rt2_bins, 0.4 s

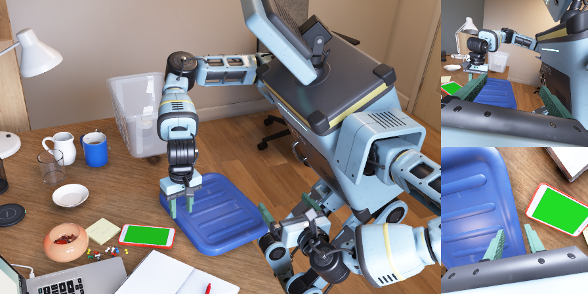R 499 -16 802, 0 0 -100, 99 17 0, 42. L 318 237 978, -1 -100 0, -100 1 0, 110. Camera 853 1032 1756, -34 -76 -55, -92 38 4

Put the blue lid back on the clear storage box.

0 128 128 113 128 128 128 157 128 128 128 128 128 128 0
